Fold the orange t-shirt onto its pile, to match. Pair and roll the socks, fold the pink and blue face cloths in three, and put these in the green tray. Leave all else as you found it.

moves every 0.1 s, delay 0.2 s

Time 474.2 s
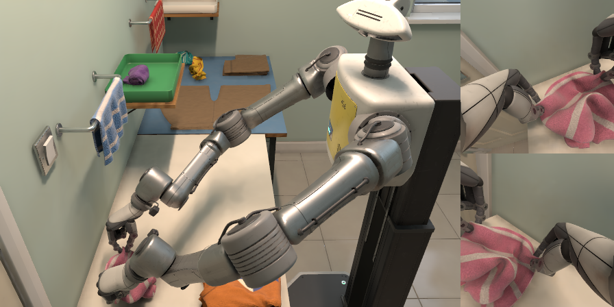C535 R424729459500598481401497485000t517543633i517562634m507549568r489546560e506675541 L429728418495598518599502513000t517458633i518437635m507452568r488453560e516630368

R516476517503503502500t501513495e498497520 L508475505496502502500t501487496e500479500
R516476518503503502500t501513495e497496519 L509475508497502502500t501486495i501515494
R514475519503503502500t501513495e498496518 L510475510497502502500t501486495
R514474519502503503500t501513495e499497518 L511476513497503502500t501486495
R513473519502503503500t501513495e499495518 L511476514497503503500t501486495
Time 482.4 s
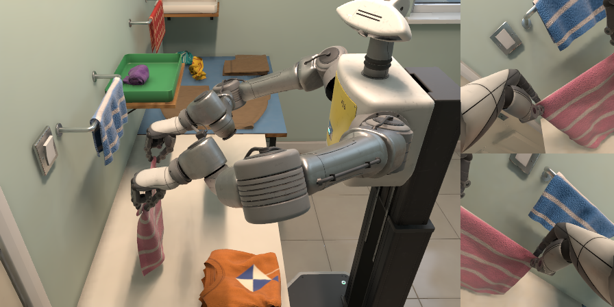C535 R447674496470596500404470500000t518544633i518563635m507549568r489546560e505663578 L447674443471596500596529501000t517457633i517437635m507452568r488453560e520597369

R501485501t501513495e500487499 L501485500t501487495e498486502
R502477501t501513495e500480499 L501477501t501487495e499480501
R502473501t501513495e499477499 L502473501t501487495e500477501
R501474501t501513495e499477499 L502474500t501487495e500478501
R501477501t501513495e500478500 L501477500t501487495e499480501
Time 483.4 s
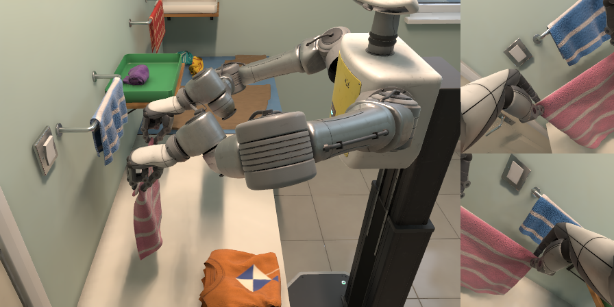C535 R447656496470596500404470500000t518544633i518563635m507549568r489546560e504646578 L447657443471596500596529501000t517457633i517437635m507452568r488453560e520580369

R501499501t501513495 Lt501487495
Rt501513495 Lt501487495
Rt501513495 Lt501487495
Rt501513495 Lt501487495
Rt501513495 Lt501487495
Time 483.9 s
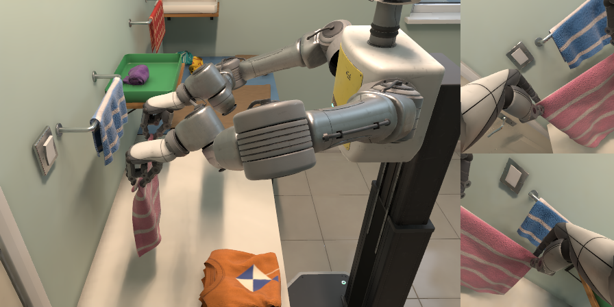C535 R447654496470596500404470500000t518544633i518563635m507549568r489546560e505643578 L447654443471596500596529501000t517457633i517437635m507452568r488453560e519577369

Rt501513495 Lt501487495
Rt501513495 Lt501487495
Rt501513495 Lt501487495
Rt501513495 Lt501487495
Rt501513495 Lt501487495
Rt501513495 Lt501487495
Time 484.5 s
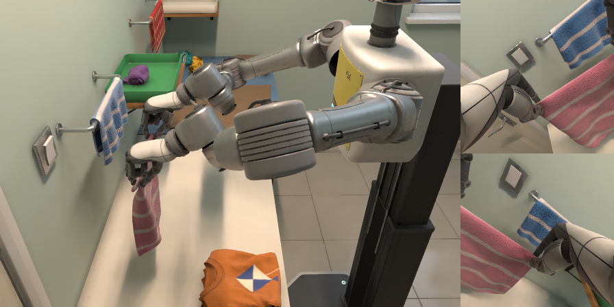C535 R447654496470596500404470500000t518544633i518563635m507549568r489546560e505643578 L447654443471596500596529501000t517457633i517437635m507452568r488453560e519577369

Rt501513495 Lt501487495
Rt501513495 Lt501487495 B497496500
Rt501513495 Lt501487495 B490488500
Rt501513495 Lt501487495 B481476501
Rt501513495 L505496505t501487495 B473466501
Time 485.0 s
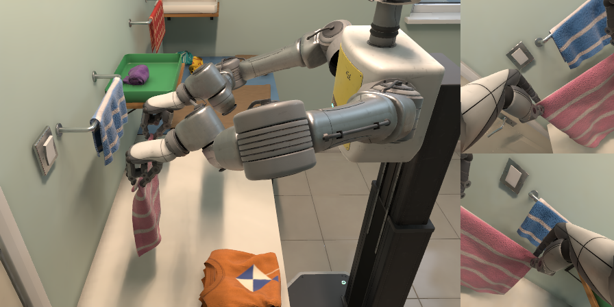C535 R447654496471596501404471500000t518544633i518563635m507549568r489546560e505643579 L447654444471596500596529501000t517457633i517437635m507452568r488453560e520577369

Rt501513495 Lt501487495 B466458501
Rt501513495 Lt501487495 B462453500
Rt501513495 Lt501487495 B461452500
Rt501513495 Lt501487495 B463454501
Rt501513495 Lt501487495 B466458501
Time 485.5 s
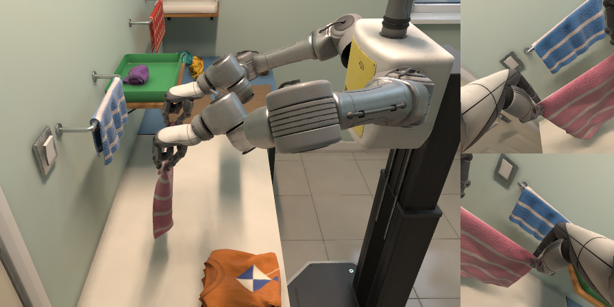C535 R463654515470595500405470500000t518544633i518563635m507549568r489546560e520643597 L463654462471596500596529501000t517457633i517437635m507452568r488453560e535576388

Rt501513495 L499501497500500500500t501487495 B472465500
Rt501513495 Lt501487495 B480475500
Rt501513495 Lt501487495 B489486500
Rt501513495 Lt501487495
Rt501513495 Lt501487495
